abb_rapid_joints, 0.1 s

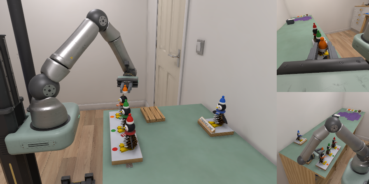R joints -34 41 2 108 -41 106 -19, 384 79 170, -24 -96 -15, -97 24 0, 26. Torso joints 481. Base. Camera 303 -783 485, 16 92 -35, 99 -17 0
MoveAbsJ [-34.4,40.9,2.5,108.4,-41.4,106.0,-18.7], vmax, fine, tool0;
g_MoveTo 26.4;
Set_torso [480.8];
Set_base [0.0,0.0,0.0];

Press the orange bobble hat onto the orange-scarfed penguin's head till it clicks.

MoveAbsJ [-35.8,42.4,3.0,107.3,-39.2,107.6,-17.4], vmax, fine, tool0;
g_MoveTo 0.0;
Set_base [0.0,0.1,0.0];
